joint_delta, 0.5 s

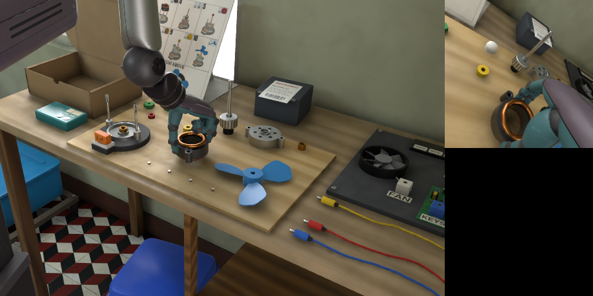R joints 12 86 -10 105 10 -45 18, 432 -174 50, 1 -1 -100, 79 -61 1, 67, tips 15 7 124, 24 88 125, 6 88 125, -10 40 60, -21 40 54. Torso joints 933. Base. Camera -455 -411 583, 84 16 -51, 20 -98 3

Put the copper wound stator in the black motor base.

R461361500616502520485485t501525497i499488500m500487498r500501497l500501497 B500500500
